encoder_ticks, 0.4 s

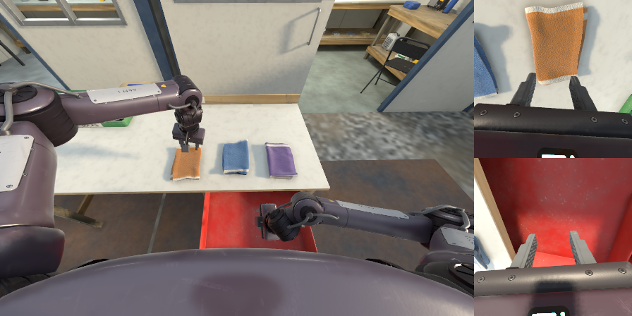R joints 35 53 -83 129 -48 -58 41, 295 -93 857, 31 17 -94, -95 -4 -32, 50. L joints 96 29 -107 85 -82 -11 142, 564 202 987, 19 25 -95, 4 96 26, 50. Torso joints 808. Base. Head 0 54. Camera 128 -1 1509, 58 0 -81, 0 -100 0
2448,2648,1107,3519,1500,1385,2509,50,3135,2378,826,3013,1120,1922,3666,50,808,0,0,2048,2047,2666

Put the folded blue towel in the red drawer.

2523,2696,1209,3437,1428,1714,2442,50,3135,2378,826,3015,1120,1922,3667,50,808,0,0,2048,2048,2666
